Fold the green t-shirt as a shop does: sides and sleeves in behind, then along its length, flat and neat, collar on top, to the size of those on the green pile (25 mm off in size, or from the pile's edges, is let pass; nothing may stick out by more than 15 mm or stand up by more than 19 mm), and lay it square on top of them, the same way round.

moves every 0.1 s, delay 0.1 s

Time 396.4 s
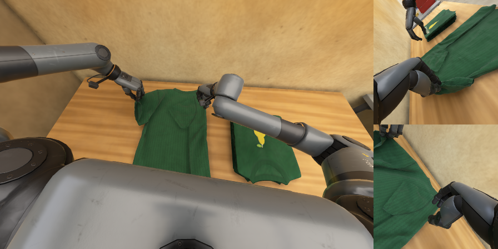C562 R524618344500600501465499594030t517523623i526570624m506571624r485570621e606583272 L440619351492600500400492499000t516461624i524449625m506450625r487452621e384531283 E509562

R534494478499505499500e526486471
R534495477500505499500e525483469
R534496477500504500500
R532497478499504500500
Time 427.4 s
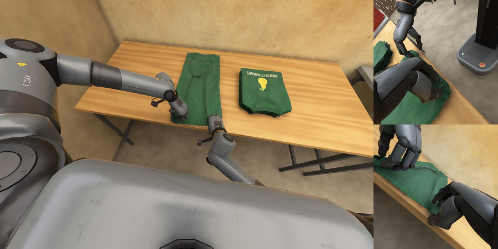C562 R534650330501595531504469595035t517521623i526572625m506573625r485573621e589611222 L488646341476596510411474537028t517476623i526431625m506432625r485428622e411546315 E509562

Lt499499500m500499500
hold
L501500500499500500500
L502499499
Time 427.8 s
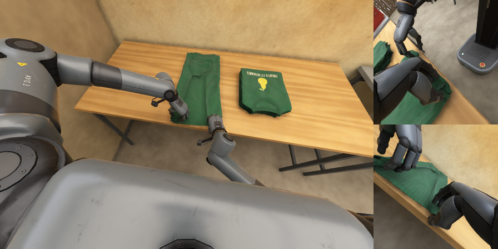C562 R534650330501595531504469595035t517521623i526572625m506573625r485573621e589611222 L488646341476596510411474537036t517479623i526427625m506427624r485428621e412546315 E509562

L502498499500500499500
L503498498500500498500
L504497497499500498500
L504496497
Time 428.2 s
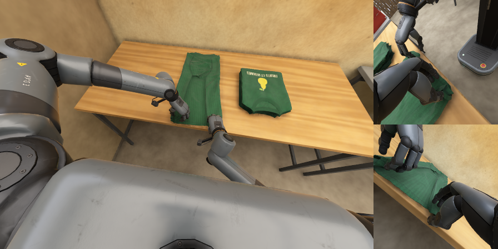C562 R534650330501595531504469595035t517521623i526572625m506573625r485573621e589611222 L489645341477597510411475538036t516479623i526427625m506427624r485428621e412546315 E509562

L502495499499500499500
L501494500499499497500
L499492500498499495500
L498489500498499494500
